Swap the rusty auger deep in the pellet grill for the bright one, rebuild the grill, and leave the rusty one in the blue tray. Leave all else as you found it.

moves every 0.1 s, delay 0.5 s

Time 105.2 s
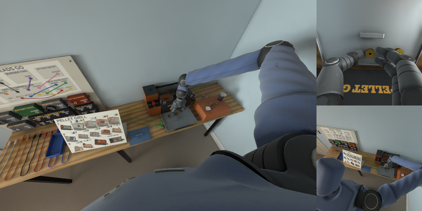C552 R544707396500600500404500471029t500474676i515525678m485525678e629560368 E486552

R486482519499527500500t500509497i500493498m500492498
R485494520499530499500t500502500i500499500m500499500
R484497522500530499500t500505499i500497500m500496500e481504512
R483498524501530500500t500495502i500503501m500504501e479504512
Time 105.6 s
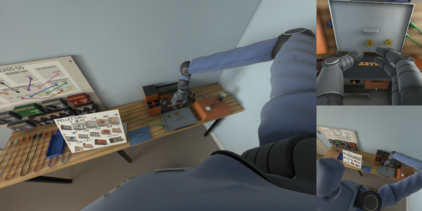C552 R542683398500600501403500474027t500475676i515524678m485524678e632547366 E486552

R483498524500530500500i500503501m500503501
R483499524500530500500i500503501
R483500524501530500500
R483500523501530500500
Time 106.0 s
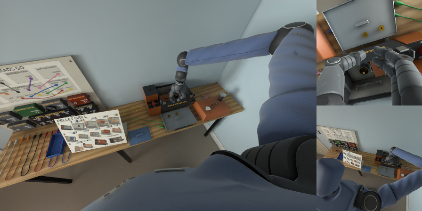C552 R537675406500600500401500512015t500481674i515519676m485519677e628545369 E486552

R484500522501529500500e481506510
R486503519500529500500
R487506517501529500500
R489518514501522499500
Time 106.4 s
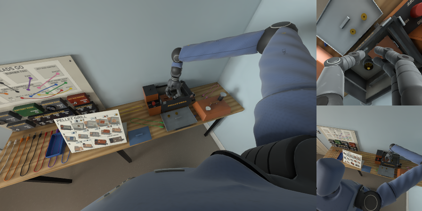C552 R529675419500600499420501560023t500477676i515522678m485522678e617548375 E486552

R490524514501513500500
R493528508
R497526503501501500500e491514503
R498515500
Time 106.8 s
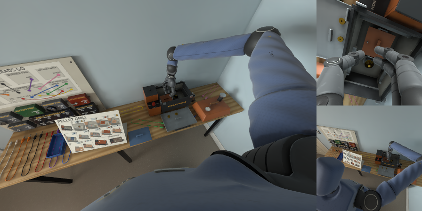C552 R523679429500600499454501589024t500476676i515522678m485522678e609554379 E486552

hold
hold
hold
hold
